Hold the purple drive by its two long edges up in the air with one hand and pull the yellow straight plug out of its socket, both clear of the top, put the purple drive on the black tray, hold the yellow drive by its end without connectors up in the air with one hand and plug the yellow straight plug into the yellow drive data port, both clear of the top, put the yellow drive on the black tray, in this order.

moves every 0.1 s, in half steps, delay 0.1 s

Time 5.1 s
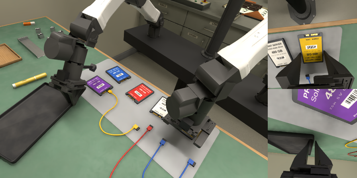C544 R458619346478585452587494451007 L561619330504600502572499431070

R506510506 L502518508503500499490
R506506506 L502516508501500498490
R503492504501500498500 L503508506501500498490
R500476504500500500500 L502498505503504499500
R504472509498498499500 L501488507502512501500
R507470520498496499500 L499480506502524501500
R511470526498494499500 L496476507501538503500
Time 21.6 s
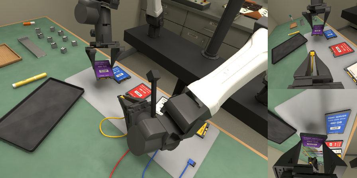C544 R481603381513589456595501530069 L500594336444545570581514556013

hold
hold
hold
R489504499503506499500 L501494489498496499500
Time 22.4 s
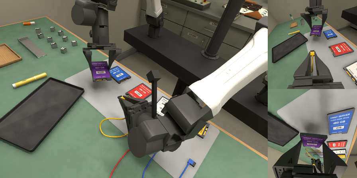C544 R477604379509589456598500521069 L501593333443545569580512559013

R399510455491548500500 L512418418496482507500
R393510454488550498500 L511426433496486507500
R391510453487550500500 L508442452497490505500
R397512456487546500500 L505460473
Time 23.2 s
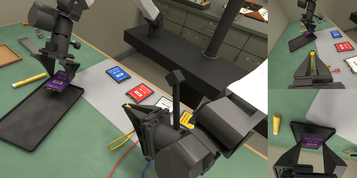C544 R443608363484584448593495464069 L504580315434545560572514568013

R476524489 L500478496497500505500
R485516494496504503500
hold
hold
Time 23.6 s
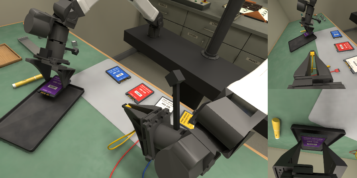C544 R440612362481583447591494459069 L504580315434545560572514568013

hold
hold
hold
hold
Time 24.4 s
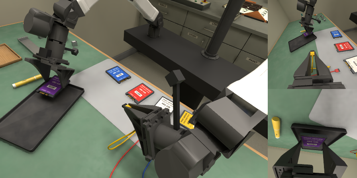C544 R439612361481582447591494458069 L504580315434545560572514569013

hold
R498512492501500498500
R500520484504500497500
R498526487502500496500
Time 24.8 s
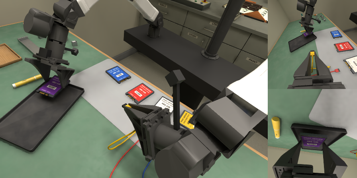C544 R440613361482583447591494459069 L504580315434545560572514569013

R500532491501500498500
R502528492
R498522495
R499522497497500501500
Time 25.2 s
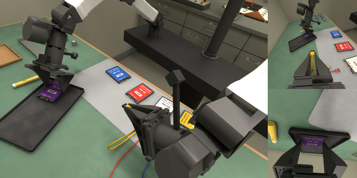C544 R439617360483584448591493459069 L504580315434545560572514569013

R501524498
R504522502
hold
hold
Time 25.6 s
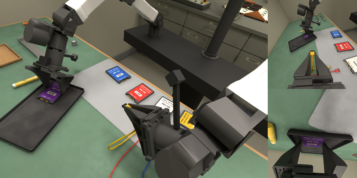C544 R438619360482583447591494459069 L504580315434545560572514569013

hold
R504516502501500498510
hold
hold
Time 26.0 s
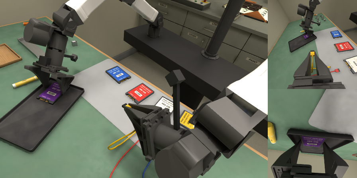C544 R438619359481582446591494459075 L504580315434545560572514569013

hold
R504514505
R505504503
R508490502
R509464505501500498500
R518438505500496500500
R532420499496492503500
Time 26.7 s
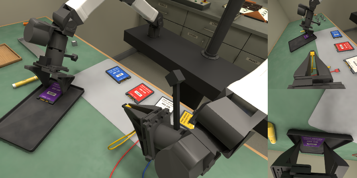C544 R439618360482583447591493459075 L504580315434545560572514569013

R550418491496484503500
R579440484497474501500
R603466478497468501500
R621490481501464498500
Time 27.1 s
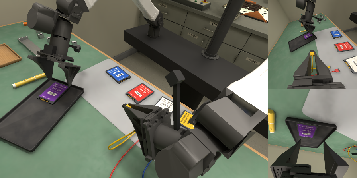C544 R448606359486582445594494468075 L504580315434545560572514569013

R622498480500462500500
R620496480498462499500
R620490480496462500500
R619486478496462500500
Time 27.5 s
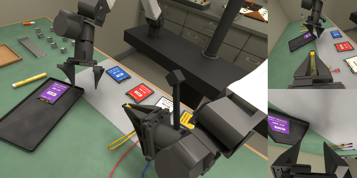C544 R472607355502583444599493492075 L504580315434545560572514569013

R622488477496462500500
R622490477496462500500
R623494478496462500500
R623494478496460500500
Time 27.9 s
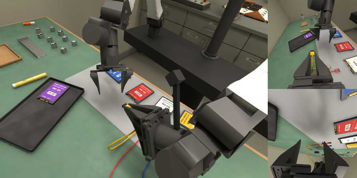C544 R495607351516582445598492517075 L504580315434545560572514569013

R623492478496462500500
R623490478496462500500
R625492479496462498500
R624492481496462498500
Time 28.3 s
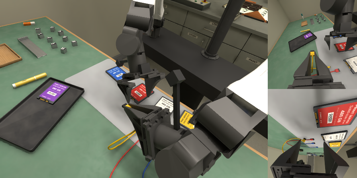C544 R519607347530581450591492541075 L504580315434545560572514569013

R622496477496462498500
R618506479499462497500
R612518486502464496500
R595530492502470496500
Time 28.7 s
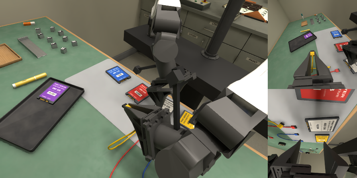C544 R542605342542579456577493563075 L504580315434545560572514569013

R574536494502476496500
R549536497501484498500
R527532496
R512522495500496500500
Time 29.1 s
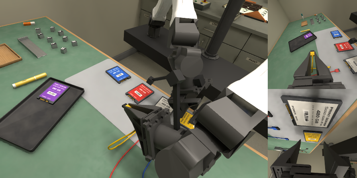C544 R557611341550579465566491574075 L504580315434545560572514569013

hold
R502512501
hold
hold
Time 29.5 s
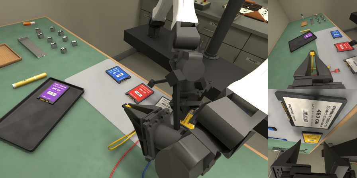C544 R558612341550579465565492575075 L504580315434545560572514569013

hold
R502510501
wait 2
R500516496
R499524493500500500500
R501526494
R500524496
R500526500502498501500
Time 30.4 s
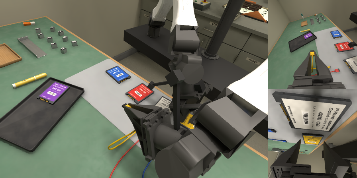C544 R558615340550579465566492575075 L504580315434545560572514569013

R501528503
R498530504
R499528502
R499522502
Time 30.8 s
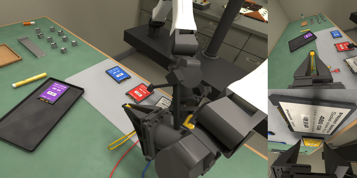C544 R558617339550579465565492575075 L504580315434545560572514569013

hold
hold
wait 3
R500516504503498499460
R500516504503498499460
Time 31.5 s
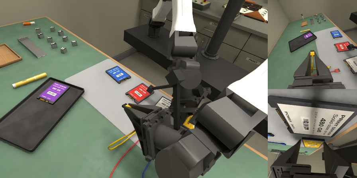C544 R558618339550579465565492575075 L504580315434545560572514569013

R501514503502500501460
R499514502502500501490
R495508502502500501490
R496494503502500501490
R487478502500500500500
R473458499498502499500
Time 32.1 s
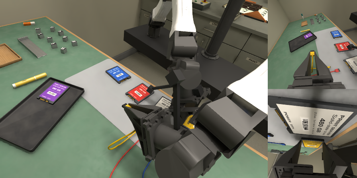C544 R557618339550579465565492575069 L504580315434545560571514569013

R450440496492506498500
R428428491486510497500
R409426487482512495500
R397438492481512492500
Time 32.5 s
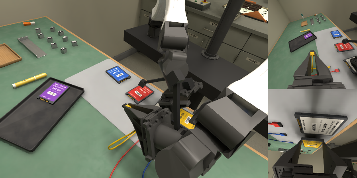C544 R546611340549578461569493572069 L504580315434545560571514569013

R390450498483512493500
R386458500485512494500
R385458499484512496500
R385454499482512495500
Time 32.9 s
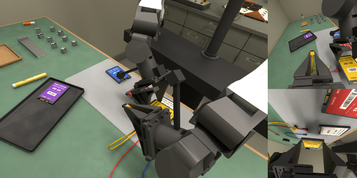C544 R524605339548572450575496566069 L504580315434545560571514569013

R387446494479512498500 L506486497
R390442489478512499500 L521496495495504502500
R405448490481510501500 L534510496493506496500
R427460492484506500500 L546520495492508493500
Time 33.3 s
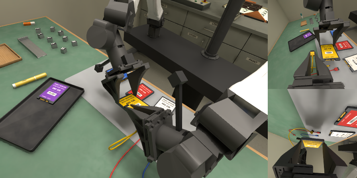C544 R503599340544566439581500558069 L507581315435546561573514567013

R452478497 L544526499492510493500
R479492498494500499500 L536530506494510494500
L523530512497508494500
L509530512
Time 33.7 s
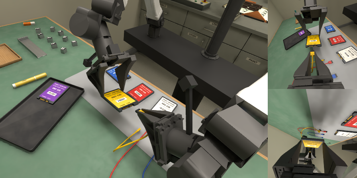C544 R494595339541563435583504556069 L513585316441551562577515561013

L504526509
L503522506501500494500
L502516505
hold
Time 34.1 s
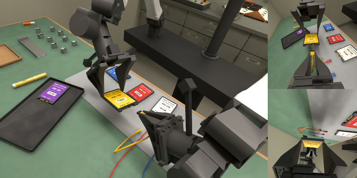C544 R494595339541563435583504556069 L514587317442552563578514561013

hold
hold
hold
hold
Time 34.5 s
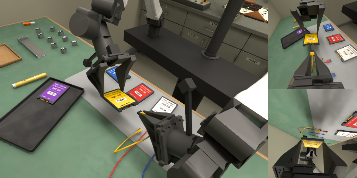C544 R494595339541563435583504556069 L514587317442552563578514561013

hold
hold
hold
hold
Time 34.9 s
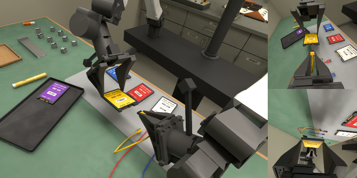C544 R494595339541563435583504556069 L514587317442552563578514561013

hold
L495514513
L489518524
L488520527
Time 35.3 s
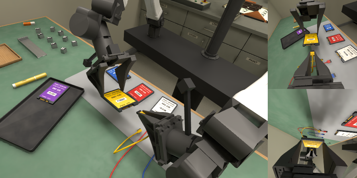C544 R494595340541563435583504556069 L514588318442552563578514561013

L488514523499502497500
L490506515
L492504511
hold
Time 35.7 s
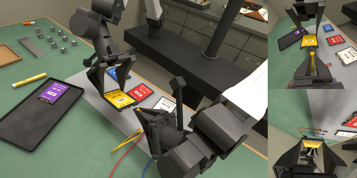C544 R494595339541563435583504556069 L512590322443552564579513560013

hold
hold
hold
hold
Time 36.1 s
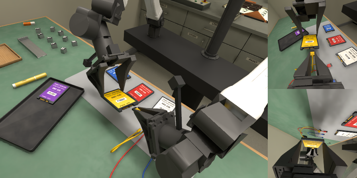C544 R494595340541563435583504556069 L511590322443552563579513560013

hold
hold
hold
hold
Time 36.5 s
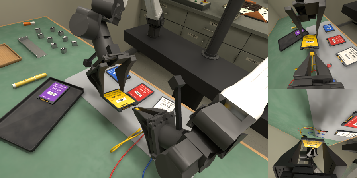C544 R494595340541563435583504556069 L511590322443552563579513560013

hold
hold
hold
hold
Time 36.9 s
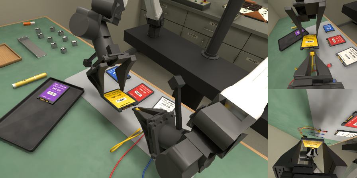C544 R494595340541563435583504556069 L511590322443552563579513560013

L497502505498500499500
L492498507
L492498507497500501500
L491498504
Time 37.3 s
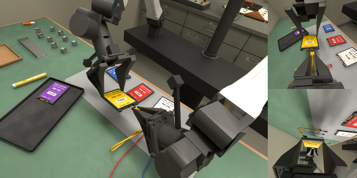C544 R494595340541563435583504556069 L511590323443552564579513560013

L491498504
L491498504
L493498505
R502500496
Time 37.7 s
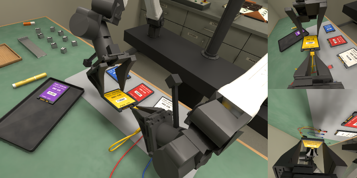C544 R494595340541564435583504556069 L510590323443552563579513560013

hold
hold
hold
hold
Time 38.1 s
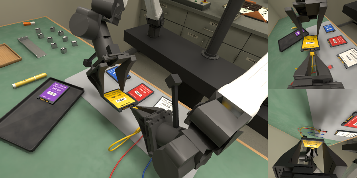C544 R494595340541564435583504556069 L510590323443552563579513560013

hold
hold
hold
R528478474487490495500 L490500522499504502500
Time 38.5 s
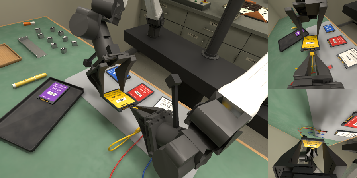C544 R494595340541564435583504556069 L510590323443552563579513560013

R555456452475480491500 L486502543502508501500
R581432434464470487500 L486506560503512499500
R612406419452460483500 L482510579504518500500
R635384409442450480500 L480512596504522500500
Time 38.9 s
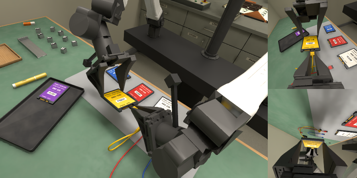C544 R495594339542562434582504557069 L509590324443552564579513560013

R655366402433444480500 L480514609505524498500
R669354398430438478500 L478518620505526498500
R679344396426434476500 L477520626505528498500
R679342396426434478500 L479520627
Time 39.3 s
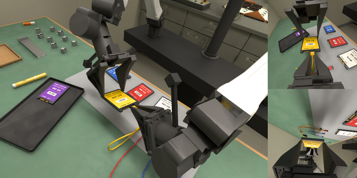C544 R496594338544561434582504558069 L509589324443551564579514560013

hold
R678342398
R669348400430436478500 L480520621
R633382417443450483500 L483514595505520498500
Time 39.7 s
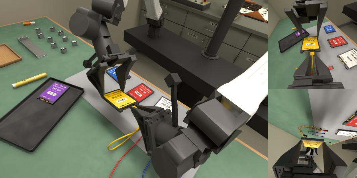C544 R496594338544561434582504558069 L509589325443551564579514559013

R589420436461468488500 L488510564503514499500
R548458465480484494500 L493506535500508500500
R511494492496498498500 L499500506498502499500
R488514514506506501500 L504496488497496501500
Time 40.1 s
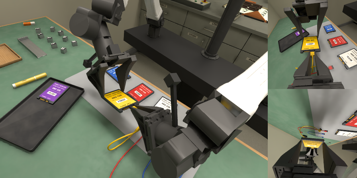C544 R495595339542563435582504557069 L509590324443553563579514560013

R470528530514510503500 L506490476497494501500
R467528532514512503500 L505486473
L503484477
hold
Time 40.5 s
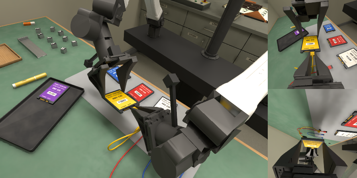C544 R494596339540565435583503555069 L510591323443554562578512561013

R473526529
hold
R476524528512508502500 L501484480
R487514516508504502500 L499486490499498506500
R495502504503500499500 L496488498500500504521
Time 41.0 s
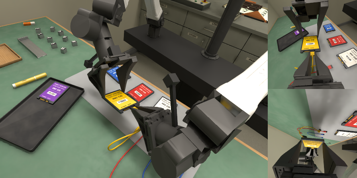C544 R494596339541564435583503555069 L510591323443554562578512561013

R498500504500500500500 L496488500
hold
hold
L499486497
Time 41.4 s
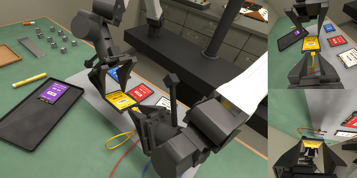C544 R495596339541564435583503556069 L509591323443554562578513561034

L500476496
L506464494
L513444484498500504500
R493498501500502500500 L520428475497500505540
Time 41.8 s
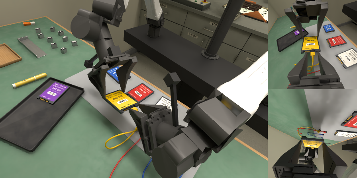C544 R495596339541564435583503556069 L510589323444554563579511561034

R475502500504512500500 L525422466496498507540
R454506498506524501500 L532424462496498507530
R426510494509538500500 L532432465
R404514493512550499500 L526446473
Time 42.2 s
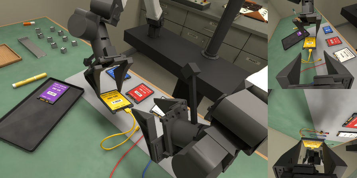C544 R490597340535566434588501547069 L516579316443554561578513561075

R388516489510560499500 L516462483
R380516490507566499500
R377518488505568498500
R377518488501568498500
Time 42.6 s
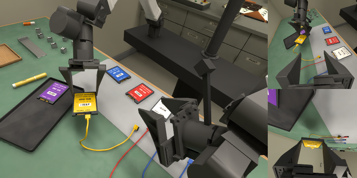C544 R469601339508572431600496507069 L519575314443554561578513561075

R381520488496566498500
R391524491494562499500 L501480498
R410526490493548501500
R431528490492534502500
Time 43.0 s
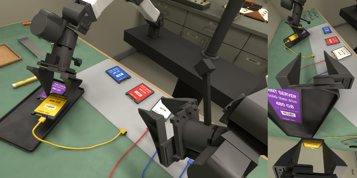C544 R449606339480573434594494465069 L519575314443554561578513561075

R453526491494520503500
R469522490494512503500
R481516492
hold
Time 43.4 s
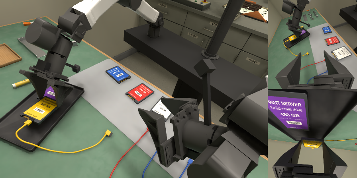C544 R442611338473572436589493454069 L519575314443554561578513561075

hold
hold
hold
hold
